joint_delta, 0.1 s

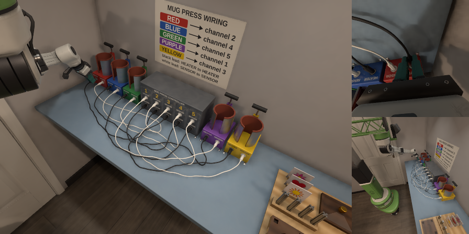R joints -70 63 86 26 -96 -51 53, 818 489 46, 42 0 -91, 0 100 0, 14. Torso joints 528. Base. Camera 228 -443 736, 63 36 -69, 55 -83 8

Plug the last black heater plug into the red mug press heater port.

R520501490473493500512486 B500500500
